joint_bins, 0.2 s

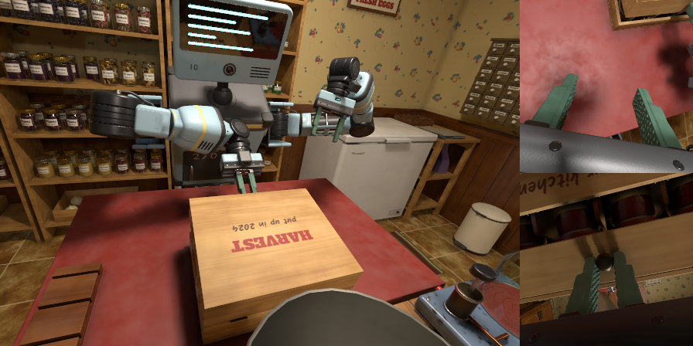R joints 143 11 -99 124 -133 100 -68, 503 2 126, 88 -1 -48, 0 100 0, 17. L joints 137 68 -53 124 -65 100 -136, 394 265 250, 34 -33 -88, -39 -90 18, 60. Torso joints 313. Base. Camera 1010 -186 468, -83 34 -45, 33 94 11

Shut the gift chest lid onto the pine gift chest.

127 127 126 129 126 129 130 1 128 128 128 128 128 128 128 139 128 128 128 128
